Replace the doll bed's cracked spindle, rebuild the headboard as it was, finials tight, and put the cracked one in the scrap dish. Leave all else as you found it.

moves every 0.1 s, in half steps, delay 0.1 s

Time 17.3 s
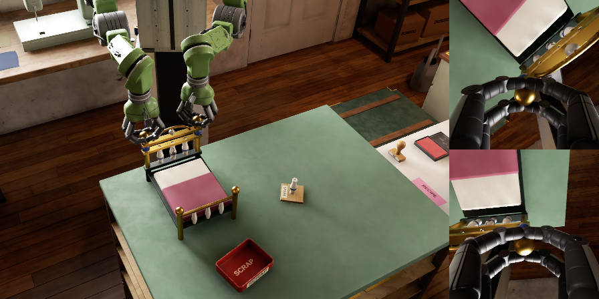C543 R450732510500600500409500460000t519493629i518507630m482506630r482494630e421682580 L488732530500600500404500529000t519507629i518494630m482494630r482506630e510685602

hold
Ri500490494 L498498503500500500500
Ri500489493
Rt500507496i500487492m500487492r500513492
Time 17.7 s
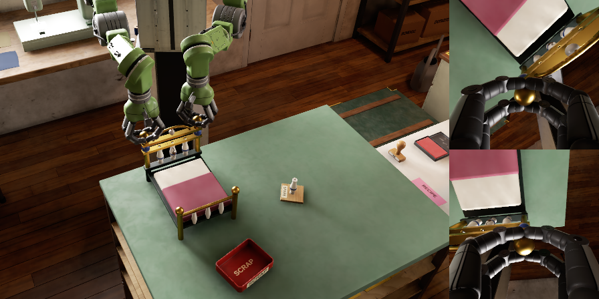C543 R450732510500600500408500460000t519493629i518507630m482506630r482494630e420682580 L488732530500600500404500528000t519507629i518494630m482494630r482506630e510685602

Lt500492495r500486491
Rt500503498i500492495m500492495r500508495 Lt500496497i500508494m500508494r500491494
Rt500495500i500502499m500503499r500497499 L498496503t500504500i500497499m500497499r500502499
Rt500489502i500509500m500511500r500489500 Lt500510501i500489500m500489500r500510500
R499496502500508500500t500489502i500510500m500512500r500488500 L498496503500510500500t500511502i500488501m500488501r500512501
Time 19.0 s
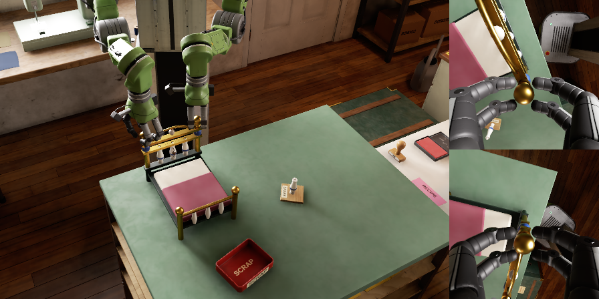C543 R450731510500600500440500580020t518482631i518518630m482518631r482482630e421687579 L488731530500600500506500600020t519518630i518482630m482482630r482518630e509689601

R500500503501626498500 L499498502500626500500
R502500501501628498500e502510494 L499498502501626498500e500498497
R499500502502626501500 L499500502500626500500e500496500
R499498502502626501500e500496500 L500500503500628500500
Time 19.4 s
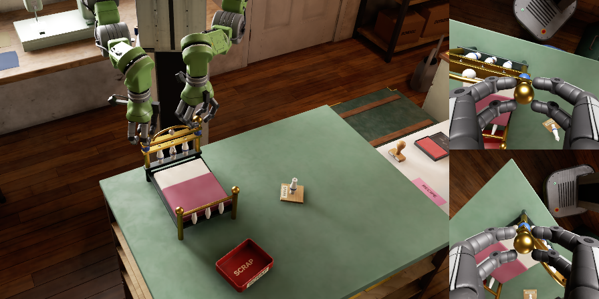C543 R450731510501600500525500597020t518482631i518518630m482518631r482482630e421691578 L488731530500600500582500558019t519518630i518482630m482482630r482518630e509690601

R500500503500626500500e500496500 L500500503500628500500e500504500
R500498503500628500500e500496500 L499498502498628499500e498498499
R500498503500628500500e500500500 L500500503500628497500e500496500
R499498502500628500500 L499498502500628500500
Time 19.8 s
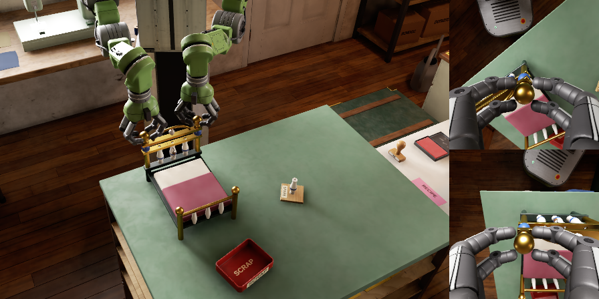C543 R450731510500600500595500530020t518482631i518518630m482518631r482482630e421691578 L488731530500600500592500461019t519518630i518482630m482482630r482518630e509689601

R499500502500626500500e500506497 L499498502500626500500e498504496
R499500502500628500500e500500497 L499500502500628500500e500500497
R499498502500628500500e499492502 L500500503500628500500e502494501
R500498503500628500500 L500498503498628499500e500498500
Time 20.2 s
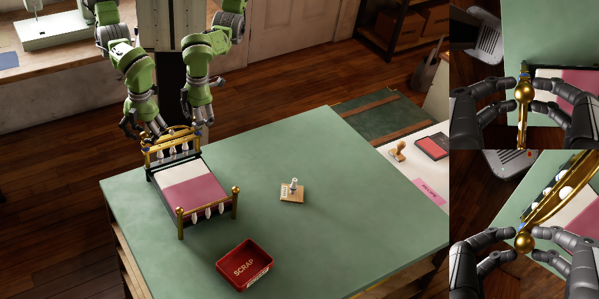C543 R450731510500600500583500445020t518482631i518518630m482518631r482482630e421691578 L488731530500600500527500404019t519518630i518482630m482482630r482518630e509690601

R500498503500628500500e500502500 L500498503498628499500e500502500
R500500503500628500500e500500500 L499500502500628500500
R499498502498626499500 L499498502500626500500e499508494
R499500502500618500500 L499500502500618500500
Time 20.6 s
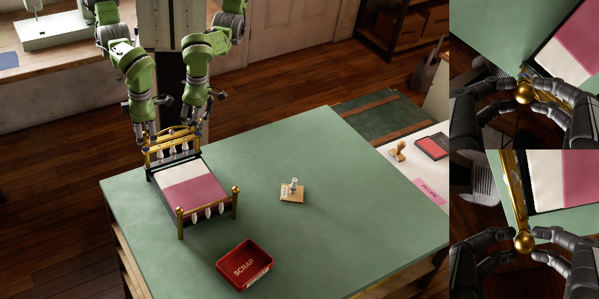C543 R450731510500600500508500400020t518482631i518518630m482518631r482482630e422692578 L488731530500600500441500419019t519518630i518482630m482482630r482518630e509691600

R499498502500578500500 L500498503498578499500
R499498502500532500500
hold
R500498503
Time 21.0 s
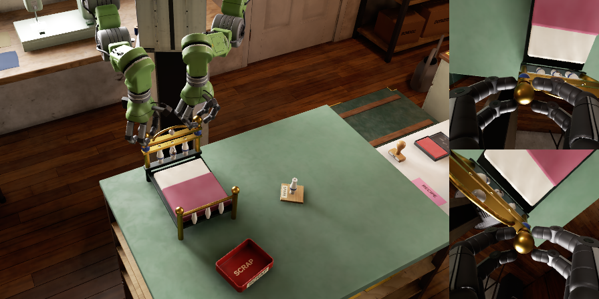C543 R450731510500600500474500404020t518482631i518518630m482518631r482482630e422694577 L488731530500600499418500443019t519518630i518482630m482482630r482518630e509692600

Rt500503500i500497500m500497500r500503500 Lt500498500i500503500m500503500r500498500
R500500503t500505500i500495500m500495500r500505500 L499500502t500496500i500505500m500505500r500495500
R502502501m500495500r500505500 L499502502503500500500t500496500m500505500
Rt500504500i500495500m500495500r500505500 Lt500496500i500505500m500505500r500495500
Rt500503500i500495500m500495500r500505500 L500500500500500500500t500497500i500505500m500505500r500495500
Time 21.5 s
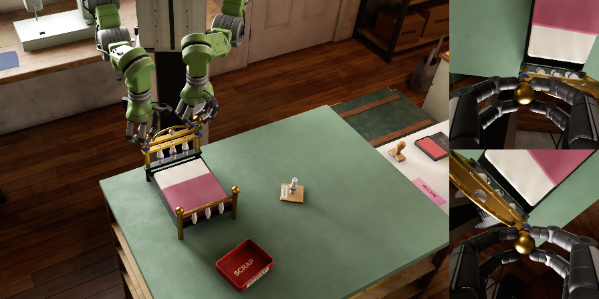C543 R450731510500600500474500403012t518487631i518514630m482514631r482486631e422694577 L488731530500600500418500443012t519514630i518486630m482486630r482514630e509692600

Rt500503500i500495500m500495500r500505500 Lt500497500i500505500m500505500r500495500
Rt500504500i500495500m500501500r500505500 Lt500496500i500499500m500505500r500495500
Rt500504500i500495500r500506500 Lt500496500m500505500r500495500
R499500502500492500500t500505499i500494499r500506499e499492502 L500500503500492500500t500496500m500505500r500494500
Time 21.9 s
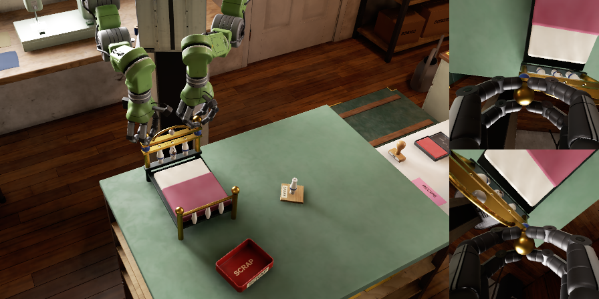C543 R450731510500600500474500403003t518491631i518510631m482511631r482491631e422694577 L488731530500600500418500443005t519510631i518489631m482491631r482509631e509692600

R499500502500450500500t500503499i500497499m500499499r500503499 L500500503500450500500t500495500m500505499
R499500502500406500500t500504497i500493496m500492497r500507496 L500500503500404500500t500497499i500501499m500502498r500498498
R499500502500380500500t500507494i500487492m500487493r500513492e499492502 L500500503500378500500t500496497i500507497m500508495r500493495e501484506
R499500502498372499500t500510493i500484489m500484491r500516489 L500500503500372500500t500493494i500513493m500514491r500487491
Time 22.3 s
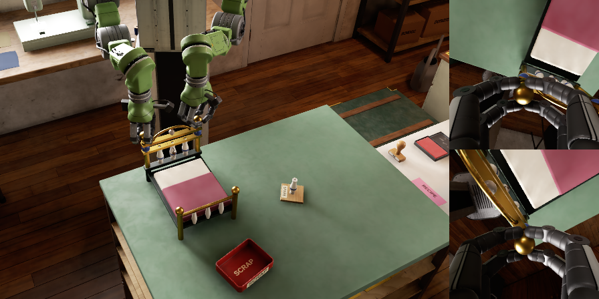C543 R450731510500600500517500401000t518493631i518508631m482510630r482492631e422692578 L488731530500600500449500414004t519508632i518487631m482492632r482507632e509689601

R500498500498372499500t500509494 L500500503500372500500t500490493i500516492m500517489r500484490
R500498503500372500500 L500498503500372500500i500514492r500485490
R500496503499372502500 L500496503498372499500e500486503
R500496503500372500500e499486504 L500496503498372499500r500485491e500500500
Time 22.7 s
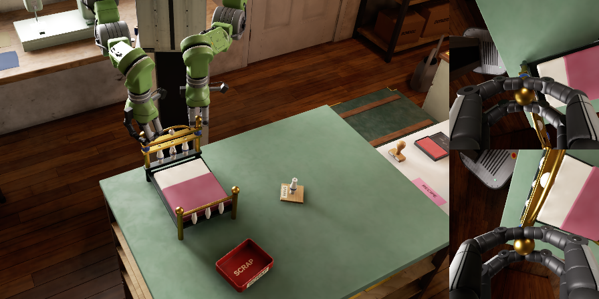C543 R450732510500600500582500443000t519494630i518507630m482508630r482494630e421689579 L488732530500600501526501403000t519506630i518491630m482494631r482506630e510685602

R500496503500374500500e500498500 L500496503498374499500i500513492e500502500
R500496503500374500500e501504498 L500496503499374502500e498500499
R500496503500372500500e501504498 L500496503499372502500e500498497
R500496503500372500500e504502495 L500496503500372500500e500500497
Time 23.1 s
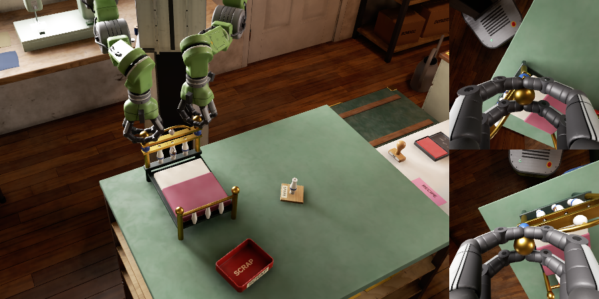C543 R450732510500600500592500539000t519494630i518507630m482508630r482494630e421688579 L488732530500600500595500470000t519505630i518492630m482494631r482506630e510685602

R500496503498374499500 L500496503500372500500e500502497
R500496503498372499500e498492503 L500496503500372500500e498498499
R500496503499372502500e500498500 L500496503498372499500e500496500
R500496503499372502500e502504497 L500498503498374499500e498498499
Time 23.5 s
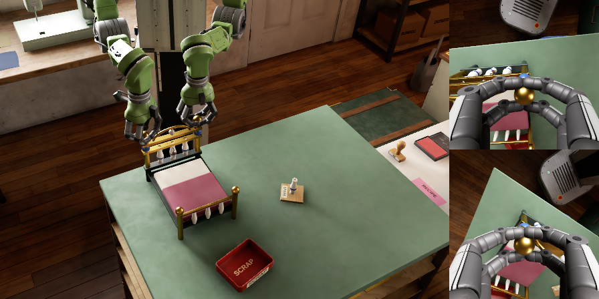C543 R450732510501600500527500596000t519494630i518507630m482508630r482494630e421688579 L488731530500600500583500556000t519505630i518492630m482494631r482506630e510685602

R500496503500372500500e501504498 L500498503500372500500e500502497
R500496503500372500500e500504497 L500496503500372500500e500500497
R500496503500374500500e501504498 L500496503500372500500e498500499
R500496503498374499500 L499496504500374500500e500500500
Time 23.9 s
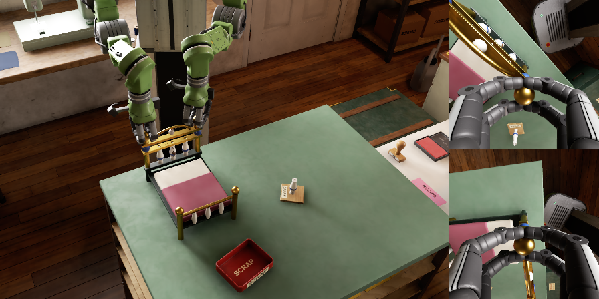C543 R450731510500600500441500581000t519494630i518507630m482508630r482494630e421689579 L488731530500600500507500600000t519505630i518492630m482494631r482506631e510685602

R500496503498372499500e498492503 L499496504500372500500e500500500
R500496503500372500500e500498500 L499496502498372499500e500496500
R500496503500372500500e502504494 L498496503498372499500e500498500
R500496503500380500500e501504496 L499496502500382500500e500500497
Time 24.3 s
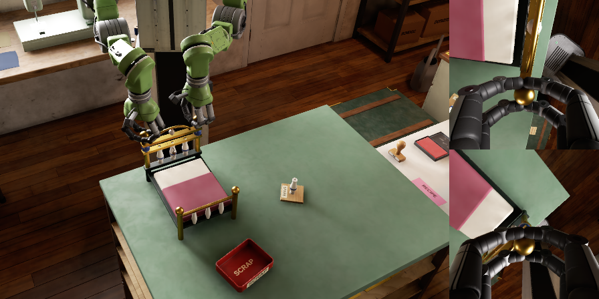C543 R450731510500600500401500516000t519494630i518507630m482508630r482494630e421688579 L488731530500600500435500576000t519505630i518492630m482494631r482506631e510685602

R500496503498422499500 L499496502500422500500
R500496503500468500500
R499496502500494500500 L499498502500494500500
hold
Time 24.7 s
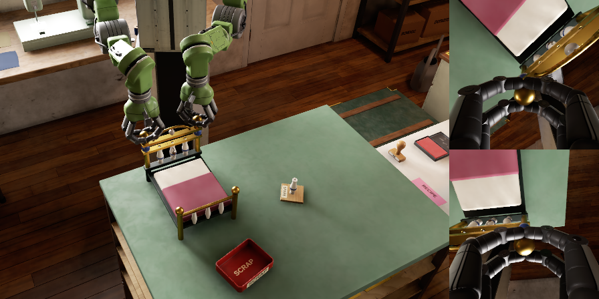C543 R450731510500600500409500460000t519494630i518507630m482508630r482494630e421688579 L488731530501600500404501528000t519505630i518492630m482494631r482506631e510685602

Ri500486491r500514491 Lm500516490
Rt500503497i500491494m500492495r500508494 Lt499497497i500508495m500510494r500491494
Rt500495500i500502499m500502499r500497499 L499496502t499506500i500498499m500498498r500503498
Rt500489500i500510500m500509500r500490500e500492500 Lt500512502i500492501m500489500r500511500
R500496503500508500500t500489501i500511500m500510501r500489500 L498496503499508502500t500512502i500490501m500488500r500512500
